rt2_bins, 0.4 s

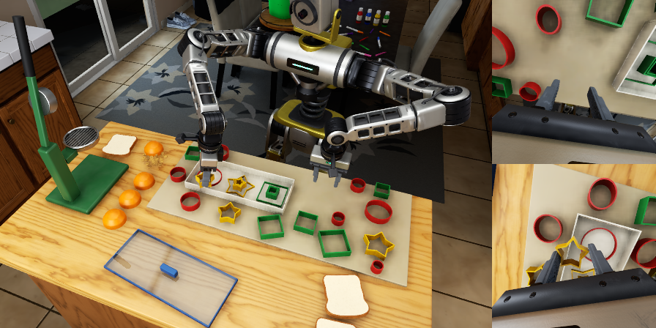R 538 -108 1019, 11 -14 -98, -77 -64 0, 53. L 347 222 1015, -8 -2 -100, 21 -98 0, 54. Base. Camera 1139 438 1843, -60 -39 -69, -54 84 -1

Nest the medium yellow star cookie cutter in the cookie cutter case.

0 92 170 128 129 128 72 156 87 189 128 125 137 128 130 128 128 128
